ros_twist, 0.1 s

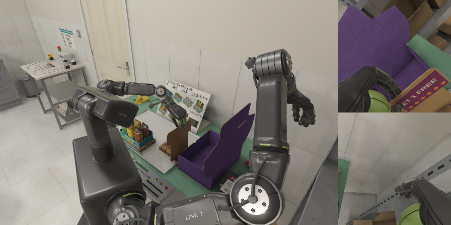R 528 -218 1375, 0 0 -100, 98 -19 0, 96, tips 15 -12 123, 21 106 124, 4 106 125, -12 107 122, -28 105 102. L 454 290 1058, 18 0 -98, -32 95 -6, 14, tips 15 -32 124, 23 -61 125, 6 -61 125, -10 -40 66, -22 -39 60. Base. Camera 12 -508 1732, 36 76 -54, 90 -45 -2

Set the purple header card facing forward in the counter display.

right_twist: {linear: {x: -0.002, y: 0.004, z: 0.002}, angular: {x: 0.00, y: 0.00, z: 0.00}}
right_gripper: {position: 0.096}
right_thumb: {thumb_x: 0.000, thumb_y: 0.000, thumb_z: 0.000}
right_index: {index_x: 0.000, index_y: 0.000, index_z: 0.000}
right_middle: {middle_x: 0.000, middle_y: 0.000, middle_z: 0.000}
right_ring: {ring_x: 0.000, ring_y: 0.000, ring_z: 0.000}
right_little: {little_x: 0.000, little_y: 0.000, little_z: 0.000}
left_twist: {linear: {x: -0.003, y: 0.005, z: -0.004}, angular: {x: 0.00, y: 0.00, z: 0.00}}
left_gripper: {position: 0.014}
left_thumb: {thumb_x: 0.000, thumb_y: 0.000, thumb_z: 0.000}
left_index: {index_x: 0.000, index_y: 0.000, index_z: 0.000}
left_middle: {middle_x: 0.000, middle_y: 0.000, middle_z: 0.000}
left_ring: {ring_x: 0.000, ring_y: 0.000, ring_z: 0.000}
left_little: {little_x: 0.000, little_y: 0.000, little_z: 0.000}
cmd_vel: {linear: {x: 0.000, y: 0.000}, angular: {z: 0.00}}
